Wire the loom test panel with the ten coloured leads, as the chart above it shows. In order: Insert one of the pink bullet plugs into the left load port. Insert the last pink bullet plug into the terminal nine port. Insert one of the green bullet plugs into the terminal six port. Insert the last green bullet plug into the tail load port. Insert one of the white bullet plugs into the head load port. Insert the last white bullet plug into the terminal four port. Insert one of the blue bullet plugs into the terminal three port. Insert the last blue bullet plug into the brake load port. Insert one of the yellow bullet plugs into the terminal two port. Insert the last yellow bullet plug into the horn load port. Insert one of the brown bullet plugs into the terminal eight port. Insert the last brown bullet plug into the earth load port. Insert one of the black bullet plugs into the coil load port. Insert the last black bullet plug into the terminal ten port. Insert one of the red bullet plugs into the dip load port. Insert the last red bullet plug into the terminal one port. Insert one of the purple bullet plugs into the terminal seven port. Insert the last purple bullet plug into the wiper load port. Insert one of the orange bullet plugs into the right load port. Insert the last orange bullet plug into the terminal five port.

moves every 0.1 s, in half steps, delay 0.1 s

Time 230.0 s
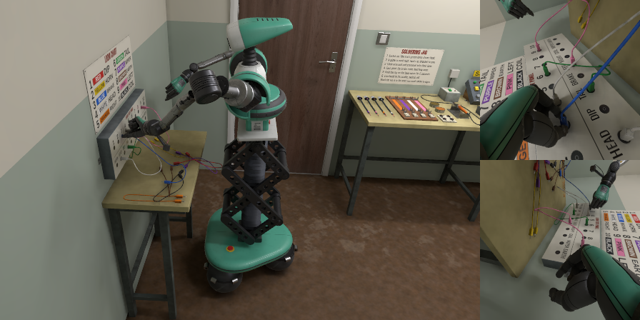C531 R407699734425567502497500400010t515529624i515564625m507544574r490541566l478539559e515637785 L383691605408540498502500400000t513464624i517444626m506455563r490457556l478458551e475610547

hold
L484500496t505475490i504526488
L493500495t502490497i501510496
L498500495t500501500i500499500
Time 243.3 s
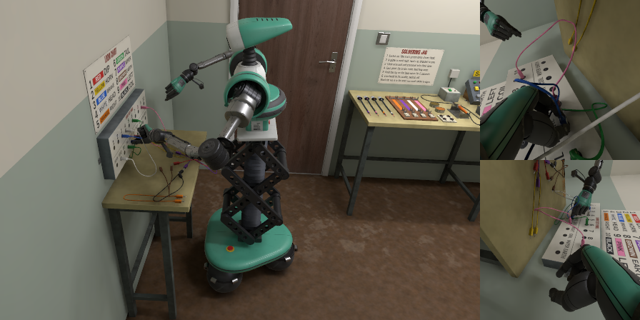C531 R407699734425567502497500400011t515528624i516565625m507544574r490541566l478539559e515637785 L384712632408540507492500400000t517464624i516444625m507455563r490457556l478458551e483675545

L505496498500500500500t498507500i499492500m500501505r500501507l501502507
L524486498501500492500t498508501i499492501m500500503
L543474499500500483500t499504501m500500502r500499503l500500502
L556450498497500475500i500499500m500500502r500500502l500500501
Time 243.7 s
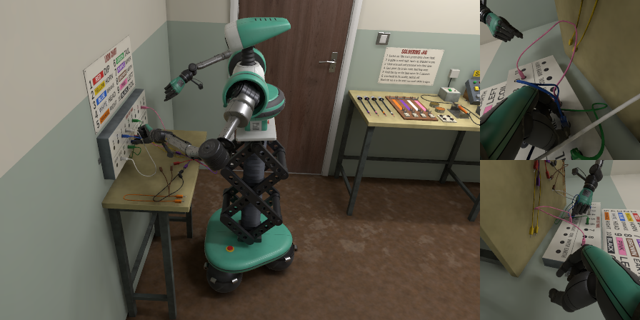C531 R406699734426567502497500400012t515528624i516566625m507544574r490541566l478539559e514637785 L386711631409542507492500400009t515470624i515436625m506456570r490460564l479461558e484675544

L565434497497500469500t500499500m500500502
L567424493497500469500i500501500m500500502
L563422486498500471500
L553428467498498476500m500500502
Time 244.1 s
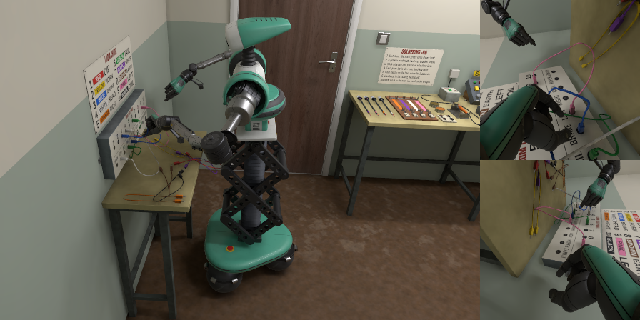C531 R406699734426567502497500400012t515528624i516566625m507544574r490541566l478539559e515637785 L400699631419559506493500400011t515471625i515435625m506456573r490460566l479461559e486663537

R500502496 L543436444499498480500
R494514481501506498500 L527450423499498487500
R486528463502512494500 L514462413501496492500
R482536452502516494500 L503478420500496494500
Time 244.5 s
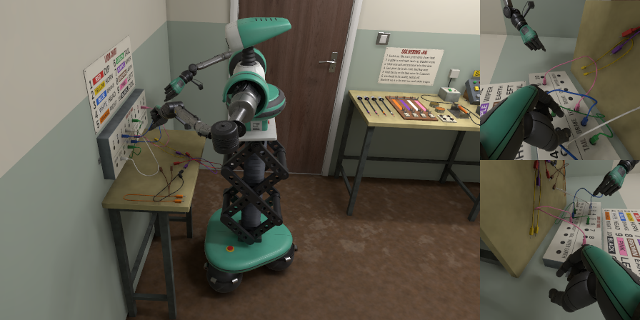C531 R406700733426567504495500400012t515528624i516566625m507544574r490541566l478539559e514639785 L409686620428569504494500400010t515471624i515435625m506456574r490460566l479461559e496647531

R481538450502516494500 L497488430
R481540450502518494500 L496494437501498496500
R475546443503522493500 L495500428
R469556430502526490500 L493508412500498500500
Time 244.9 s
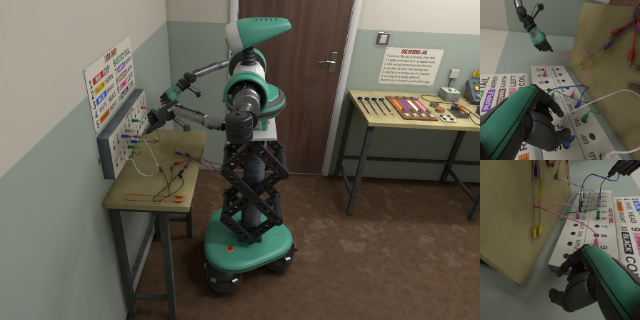C531 R402709723431571514483503401012t515528624i516566625m507544574r490541566l478539559e507653783 L410683604430572503496500400010t515471624i515435625m506456574r490460566l479461559e507637529

R468562421502528490500 L488514401499498502500
R469564418501530492500 L486520401
R481554416498528495500 L486524403499500502500
R497540413494522498500 L485526404500500504500
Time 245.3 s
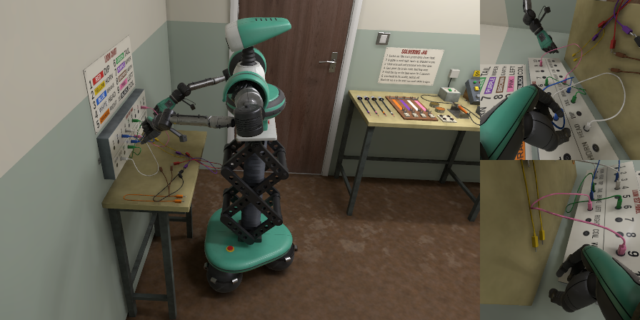C531 R396722707440575528464506407012t515528624i516566625m507544574r490541566l478539559e495677771 L408686584430572502497500400010t515471624i515435625m506456574r490460566l479461559e514631529

R512532423493514502500 L485526404
R521528444493506506500 L484528406500500504500
R517530466 L484530406498500506500
R505530481 L484530408498498506500
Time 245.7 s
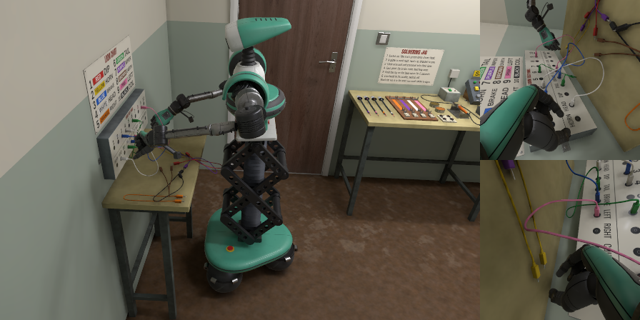C531 R397730691443576531454501411012t515528624i516566625m507544574r490541566l478539559e493691759 L404692563428570503497501400010t515471624i515435625m506456574r490460566l479461559e515633529

R499520491 L484526419
R500508496 L487522433499500502500
R502502501 L491516450499500502500
L495510464
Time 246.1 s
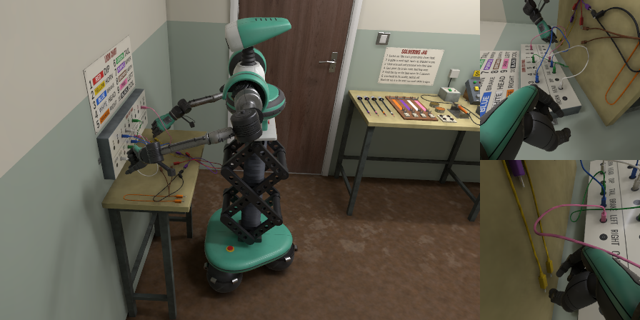C531 R398734688442575531454501411012t515528624i516566625m507544574r490541566l478539559e494694756 L401697546427568503497501400010t515471624i515435625m506456574r490460566l479461559e512636528

L497504480499500502500
hold
hold
hold
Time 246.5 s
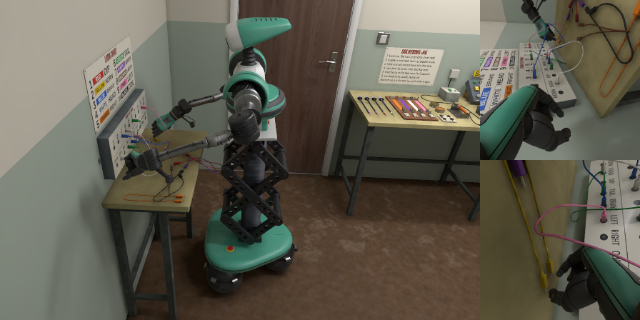C531 R398734689442575531454501411012t515528624i516566625m507544574r490541566l478539559e494693757 L400699540426567503497500400010t515471624i515435625m506456574r490460566l479461559e510637528

R502502501499500502500
R504506500 L500500500
R506508500
R506510500
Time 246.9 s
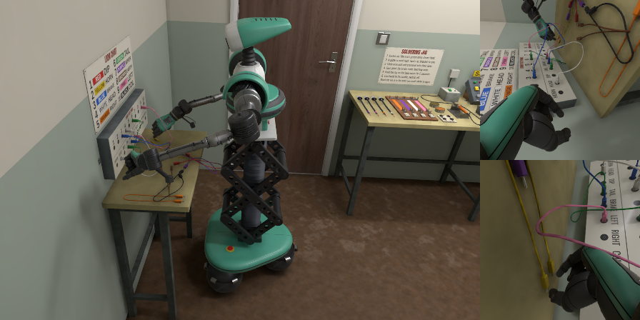C531 R398735689441575530454500411012t515528624i516566625m507544574r490541566l478539559e495694757 L400699540426567502497500400010t515471624i515435625m506456574r490460566l479461559e510637528

R506510500
R506510500
R506510500
R504510500500502500500
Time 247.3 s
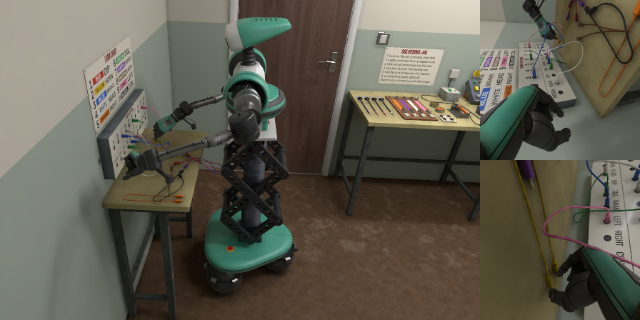C531 R400737689441575530454500411012t515528624i516566625m507544574r490541566l478539559e496694757 L400699540426567502497500400010t515471624i515435625m506456574r490460566l479461559e510637528

R502510501
R500510500
R500510500
R500510500
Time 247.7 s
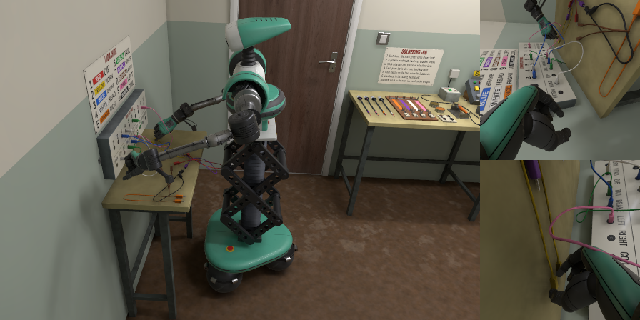C531 R400739689442575531453500412012t515528624i515566625m507544574r490541566l478539559e497695756 L400699540426567502497500400010t515471624i515435625m506456574r490460566l479461559e510637528

R500510500
R500508500
R500498500
hold
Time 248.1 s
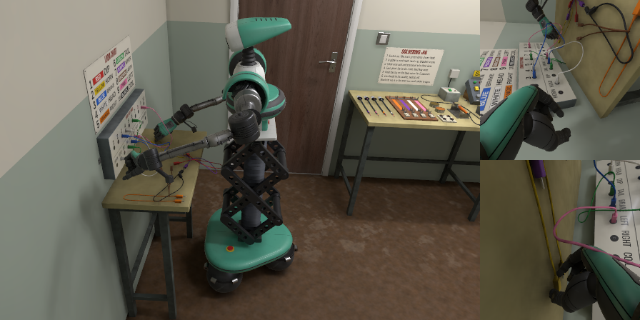C531 R400741689441575531453500412012t514527624i515566625m507544574r490541566l478539559e497696755 L400699540426567502497500400010t515471624i515435625m506456574r490460566l479461559e510637528

hold
hold
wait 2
R495498502498500499500
R490498503t500503500i500498500
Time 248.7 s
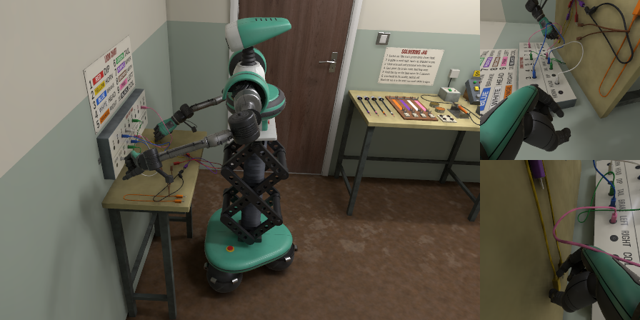C531 R400740689442575531453500412012t515527624i515566625m507544574r490541566l478539559e497696755 L400699540426567502497500400010t515471624i515435625m506456574r490460566l479461559e510637528

R493500502t500505500i500496500
R498502499t500505500i500496500
Rt500505500i500495500
Rt501505500i500495500
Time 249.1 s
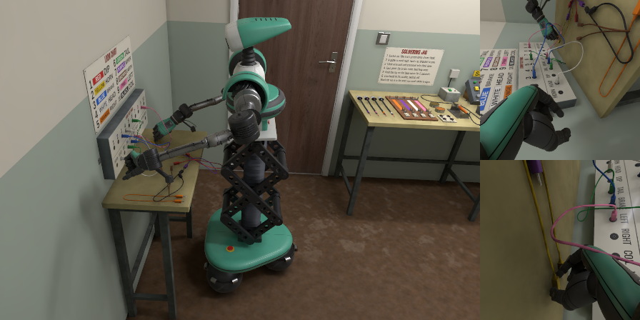C531 R399740689442576530453500412007t514531624i516563625m507544574r490541566l478539559e496695755 L400699540426567502497500400010t515471624i515435625m506456574r490460566l479461559e510637528

Rt501505500i500495500
R500500500501500498500t501505500i501495500
Rt501506498i501494498
Rt502516494i503484493m500500498r500500498l501500498
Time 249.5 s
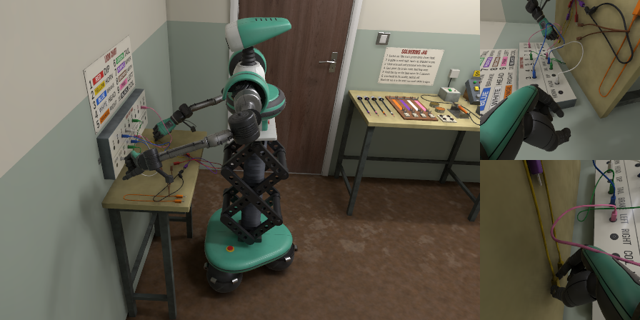C531 R399740689442576531453500412002t514534625i515560626m507544574r490541566l478539559e496695755 L400699540426567502497500400010t515471624i515435625m506456574r490460566l479461559e510637528

Rt503520492i504480491m500500497r500500497
Rt502516494i503484494l501501497
Rt502513495i501488495m500500497r500500497
Rt503515494i501485494m500500497r500500497l501501498
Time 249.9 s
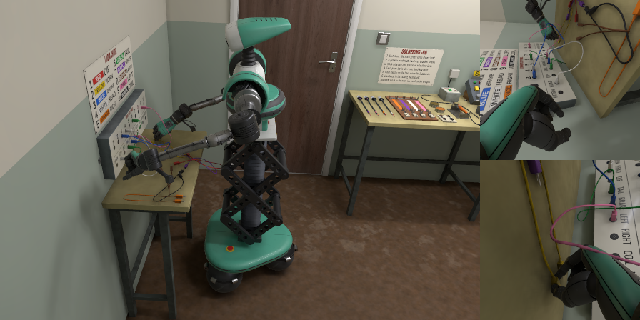C531 R399740689442576531453500412000t514536624i518557625m507544571r490541563l479539557e496695755 L400699540426567502497500400010t515471624i515435625m506456574r490460566l479461559e510637528

Rt504519493i502482493m500500497l500500498
Rt504512496i502489496m500500497r500500497l500500498
Rm500500497l500500498
R506498502m500500497r500501497l500501498
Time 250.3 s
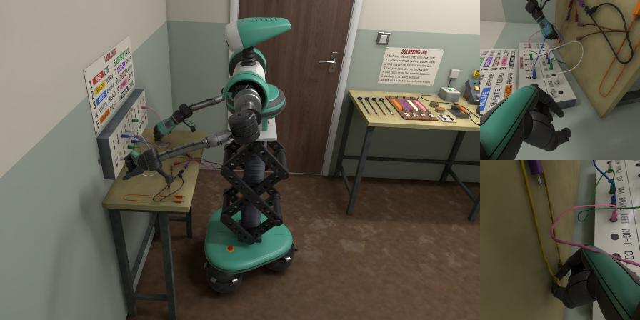C531 R399740689443576531453500412000t514536624i516557625m507544568r490540560l479540555e496695755 L400699540426567502497500400010t515471624i515435625m506456574r490460566l479461559e510637528

R522490500m500500497r500501497l500501498
R539480498
R558472501m500501498r500501498l500501498
R571464506504502500500
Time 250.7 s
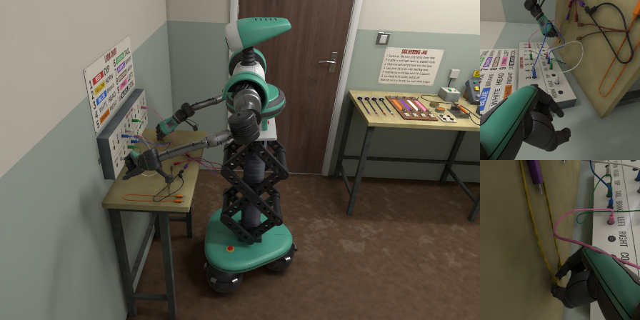C531 R403739689443576531453500412000t514535624i516557625m507544564r490541557l478541552e499695757 L400699540426567502497500400010t515471624i515435625m506456574r490460566l479461559e510637528

R578460521516508498500t503515495i502487495r500501499
R572454523521510495500t503518494i502484494m500500499r500501500
R559444501523502490500t504521492i503482492
R541438471519494484500t504523491i504479491
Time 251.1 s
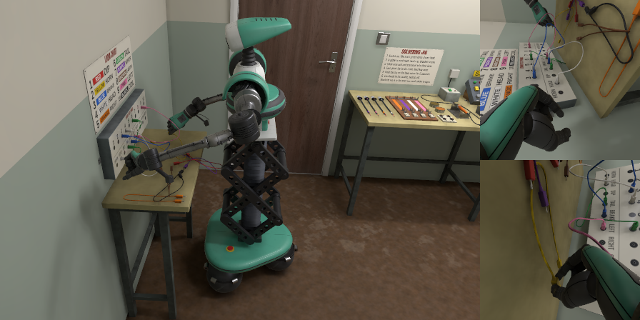C531 R419730692445574539450508414001t514535624i516557625m507545563r490542556l478542551e506692763 L400699540426567502497500400010t515471624i515435625m506456574r490460566l479461559e510637528

R524438438512484481500t504526489i505476488
R510438418503478480500t504527488i505475488
R503436413498476482500t504525489i505476489
R498430420497478486500
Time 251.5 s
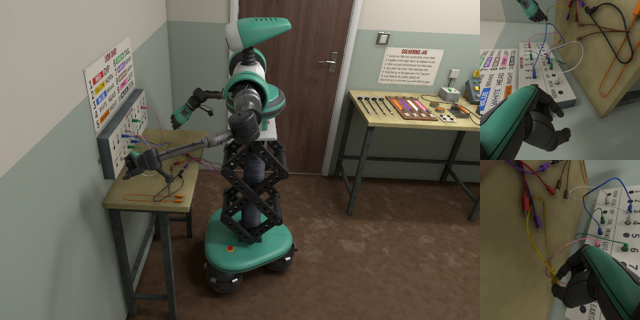C531 R425717681450577540461521411000t513536624i516557625m507545563r490543556l478542551e495695755 L400699540426567502497500400010t515471624i515435625m506456574r490460566l479461559e510637528

R498418433497480492500t504520492i503481492r499501499
R495408445496482499500t503511497i502489496
R491402456494486504500
R490400464493488506500
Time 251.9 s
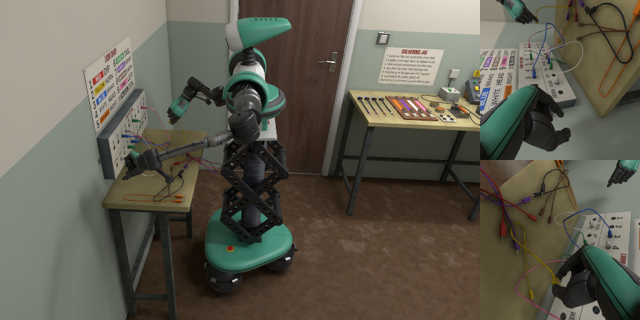C531 R425700666449581531476521405000t513536624i516557625m507545563r490543556l478542551e479695742 L400699540426567502497500400010t515471624i515435625m506456574r490460566l479461559e510637528

R490398470493490508500t503513496
R490396477494490511500
R488396481494492511500
R487396482493492512500t503514496i502488496
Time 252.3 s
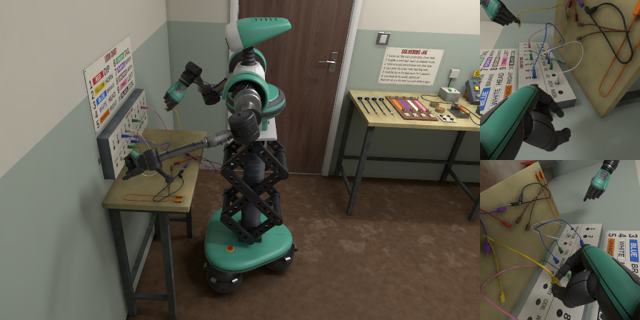C531 R422678659442579523483516403001t513535624i516557625m507545563r489543556l478542551e466689733 L400699540426567502497500400010t515471624i515435625m506456574r490460566l479461559e510637528

R489396485491494512500t503517494i502485494
R488394487491494514500t504520493i503482493e453436484
R488394487492494514500t504522491i504479491e454424497
R487394489492496514500t505524490i505477489e458416503
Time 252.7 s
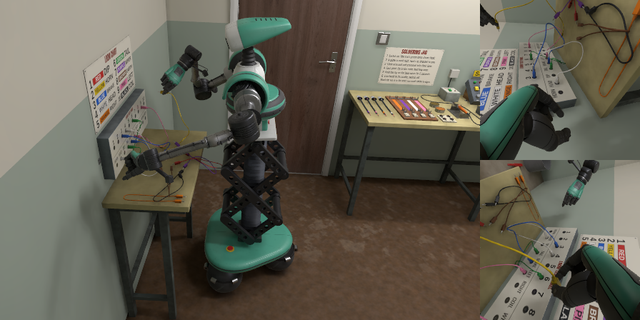C531 R419655655435574515487509401000t513536624i516557625m507545563r489543556l478542551e455677726 L400699540426567502497500400010t515471624i515435625m506456574r490460566l479461559e510637528

R487396489491496514500t505527488i505475488e466418504
R489396489491496514500e472418506
R489394489491494514500e477424498
R487394489491494514500e484420502
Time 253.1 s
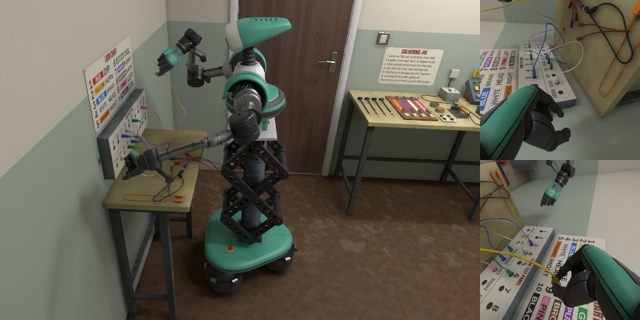C531 R416632652427568509490502401000t513536624i516557625m507545563r489543556l478542551e447659727 L400699540426567502497500400010t515471624i515435625m506456574r490460566l479461559e510637528

R487394489491496514500e489422502
R489400489491498514500e493430497
R491414490491496512500e499436504
R490428492494496511500e501446503
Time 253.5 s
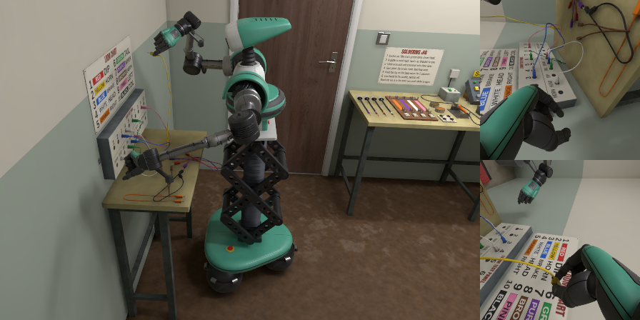C531 R413610649421561502493494400000t513536624i516557625m507545563r489543556l478542551e445642726 L400699540426567502497500400010t515471624i515435625m506456574r490460566l479461559e510637528

R493442495495498509500
R495460496
R499480497499500504500t505521492i504480491
R500496500t504512496i502488496
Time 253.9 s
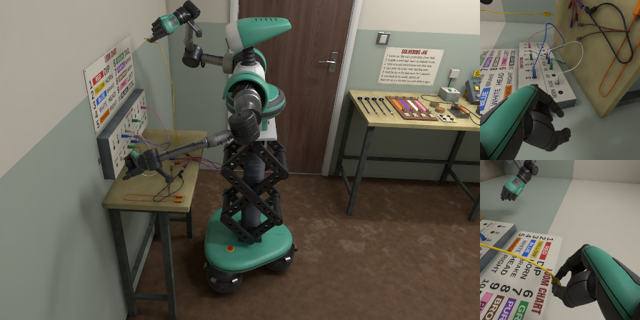C531 R411597648418557499495490401000t513536624i516557625m507545563r489543556l478542551e445633726 L400699540426567502497500400010t515471624i515435625m506456574r490460566l479461559e510637528

Rt504511496i502489496
hold
hold
hold
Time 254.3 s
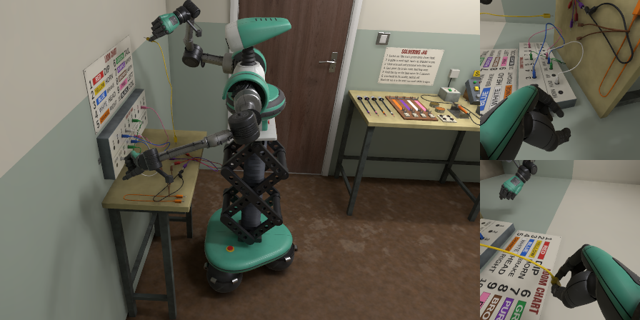C531 R411597648417556499495490401001t514535624i516557625m507545563r489543556l478542551e445633726 L400699540426567502497500400010t515471624i515435625m506456574r490460566l479461559e510637528

hold
hold
hold
hold
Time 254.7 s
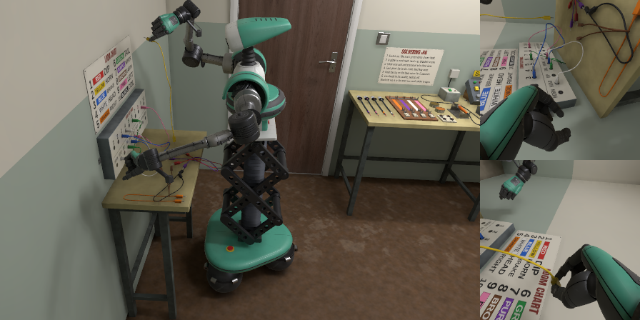C531 R411597648417556499495490401001t514535624i516557625m507545563r489543556l478542551e445633726 L400699540426567502497500400010t515471624i515435625m506456574r490460566l479461559e510637528

hold
hold
hold
hold
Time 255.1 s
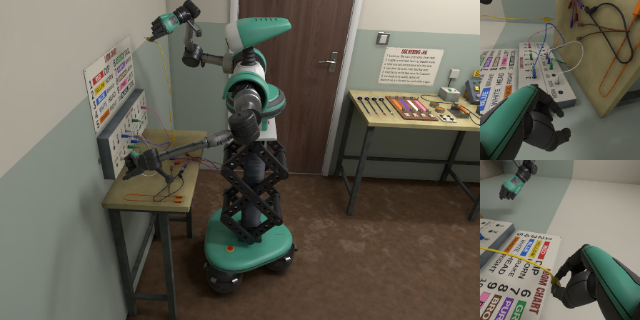C531 R411597648417556499495490401001t514535624i516557625m507545563r489543556l478542551e445633726 L400699540426567502497500400010t515471624i515435625m506456574r490460566l479461559e510637528

hold
hold
hold
hold
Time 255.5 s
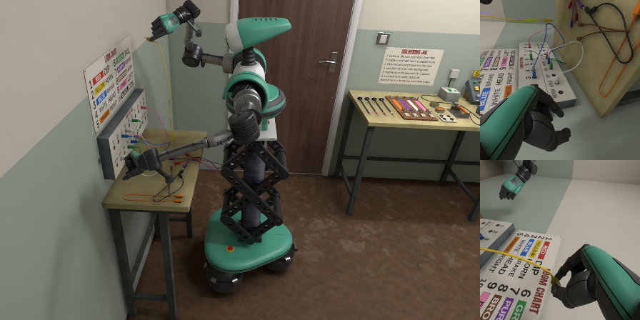C531 R411597648417556499495490401001t514535624i516557625m507545563r489543556l478542551e445633726 L400699540426567502497500400010t515471624i515435625m506456574r490460566l479461559e510637528

hold
hold
Rt502512496
hold
